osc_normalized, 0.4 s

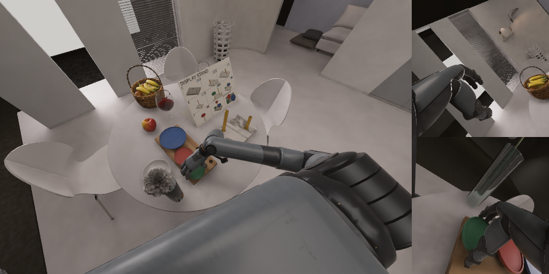R 365 -83 782, 0 6 -100, -9 99 6, 91, tips 17 -12 122, 28 97 125, 6 94 124, -17 92 121. L 614 362 1238, 61 -9 -79, -77 19 -61, 60, tips 17 -9 124, 27 -85 125, 6 -85 125, -16 -85 121. Base. Head -24 55. Camera 116 -29 1449, 52 -23 -82, -41 -91 0

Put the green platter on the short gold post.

[0.001, 0.001, 0.085, 0.000, 0.000, 0.000, -0.52, -0.005, 0.056, 0.016, -0.008, -0.052, 0.001, 0.000, -0.051, 0.000, 0.002, -0.026, 0.000, 0.000, 0.000, 0.000, 0.000, 0.000, 0.000, -0.26, 0.000, 0.000, 0.000, 0.000, 0.000, 0.000, 0.000, 0.000, 0.000, 0.000, 0.000, 0.000, 0.000, 0.000, 0.000, 0.000, 0.000]
